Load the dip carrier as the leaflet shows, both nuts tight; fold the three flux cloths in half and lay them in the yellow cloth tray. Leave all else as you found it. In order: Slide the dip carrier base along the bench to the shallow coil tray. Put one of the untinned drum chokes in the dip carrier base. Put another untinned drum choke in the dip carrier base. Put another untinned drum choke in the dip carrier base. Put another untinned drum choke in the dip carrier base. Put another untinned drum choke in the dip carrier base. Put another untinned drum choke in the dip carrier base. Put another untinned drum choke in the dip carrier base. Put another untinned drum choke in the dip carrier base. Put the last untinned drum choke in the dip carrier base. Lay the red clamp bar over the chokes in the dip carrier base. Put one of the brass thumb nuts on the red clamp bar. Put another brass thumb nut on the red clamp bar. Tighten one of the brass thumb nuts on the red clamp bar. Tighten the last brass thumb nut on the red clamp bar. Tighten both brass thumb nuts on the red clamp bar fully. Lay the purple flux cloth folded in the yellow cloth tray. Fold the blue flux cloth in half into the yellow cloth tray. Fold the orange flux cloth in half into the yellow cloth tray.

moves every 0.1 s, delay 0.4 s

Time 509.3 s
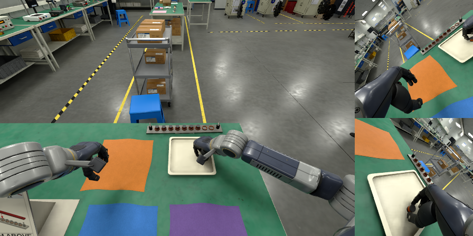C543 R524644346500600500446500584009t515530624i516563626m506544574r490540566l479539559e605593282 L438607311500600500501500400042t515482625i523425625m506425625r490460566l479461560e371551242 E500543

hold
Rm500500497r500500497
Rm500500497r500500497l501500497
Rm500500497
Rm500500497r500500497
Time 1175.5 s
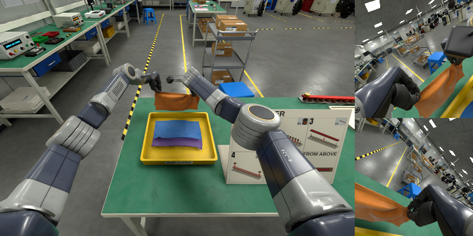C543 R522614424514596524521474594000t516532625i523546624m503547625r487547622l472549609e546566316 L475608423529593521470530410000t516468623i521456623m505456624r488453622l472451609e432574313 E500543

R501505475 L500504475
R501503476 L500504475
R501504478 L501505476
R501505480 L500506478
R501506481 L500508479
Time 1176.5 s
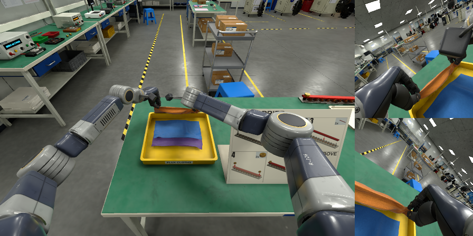C543 R522623405515596523521474594000t516532625i523546624m503547625r487547622l472549609e566571314 L475617403529593522470531410000t516468623i521456623m505456624r488453622l472451609e414590302 E500543

R501510485e505503498 L500512483
R501509485 L500513483
R500509484 L501512483
R500510485 L501512483
R501510486 L500513483
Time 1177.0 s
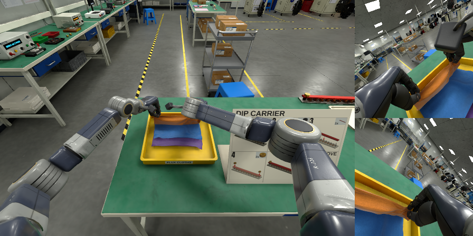C543 R522628396515596523521474594000t516532625i523546624m503547625r487547622l472549609e572574312 L475624394529593522470531410000t516468623i521456623m505456624r488453622l472451609e409597295 E500543

R501509486 L500513484
R501509485 L500512485
R500508486 L501511485
R500507487e502502499 L500511485
R500506488 L500509486
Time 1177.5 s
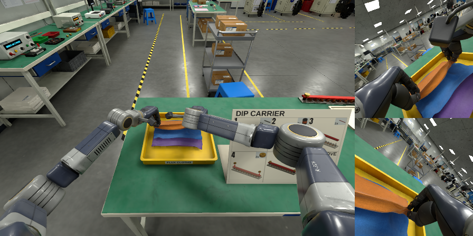C543 R522633389515596523521474594000t516532625i523546624m503547625r487547622l472549609e575577310 L475631385529593522470531410000t516468623i521456623m505456624r488453622l472451609e407604287 E500543

R500504490 L500507488e498505491
R500504491 L500506490e498503494
R501504493 L500504492e500503495
R501502495 L501503494e501502497
R500500496 L500501496e500501499
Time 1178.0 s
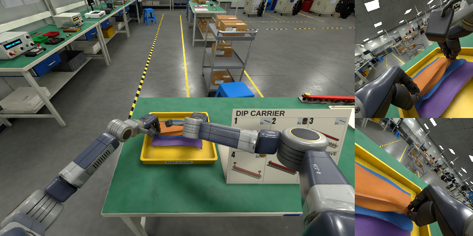C543 R522637382515596523521474594000t516532625i523546624m503547625r487547622l472549609e577579309 L475637377529593522470531410000t516468623i521456623m505456624r488453622l472451609e407610280 E500543

hold
hold
hold
hold
hold
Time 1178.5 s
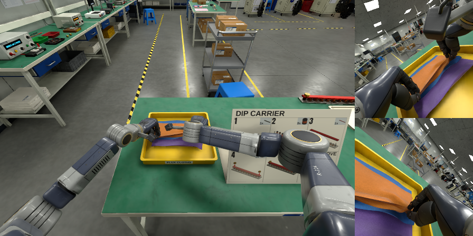C543 R522639379515596523521474594000t516532625i523546624m503547625r487547622l472549609e578580308 L475639375529593522470531410000t516468623i521456623m505456624r488453622l472451609e406612277 E500543

R501499499
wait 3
R501500497 L500500498
R501500494 L501500497
R501500493 L501500497
R501500493 L500500497
R501500493 L500500497500499500500
R501500493 L500500497
hold
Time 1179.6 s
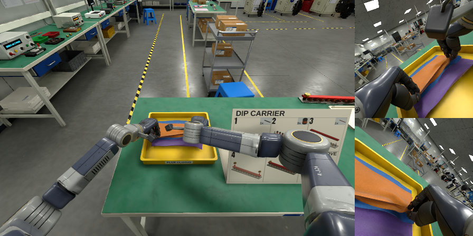C543 R522639378515596523521474594000t516532625i523546624m503547625r487547622l472549609e579580308 L475639374529593522470531410000t516468623i521456623m505456624r488453622l472451609e406612276 E500543

hold
R500500499
hold
hold
hold
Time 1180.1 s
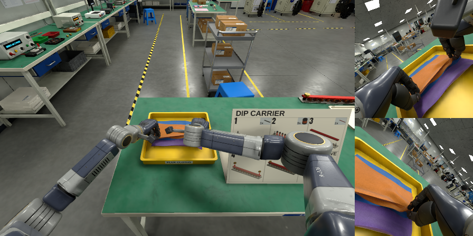C543 R523639376515596523521474594000t516532625i523546624m503547625r487547622l472549609e580581307 L475640373529593522471530409000t516468623i521456623m505456624r488453622l472451609e407613275 E500543

Rt500518494i498495497m501497498r500502500l500502500 L500499498500500501500t500490497i499504498m499500499r500498500l500498501
R501499498t500508497i499505501m500508500r499510501l499509501 Lt500497499i500491502m499490501r499489501l498491502
R501499497t499496499i499518502m500517500r499516501l499520501 L501499497t499505501i501480503m499481502r499484501l499481501
R500500497t499492500i501524502m500520500r500517500l500521500 L501499497t499510501i501477502m500476502r500483500l501480500
R500500497t499489501i499520500m501516500r501511499l501513499 L501499497i500484500m500484500r501489499
Ri499511499m501508500r501509499l502506499 L500500498i500491499r501491499l501493499
R500499498t500498500 L500500498
R500499498r500503500 L500499498
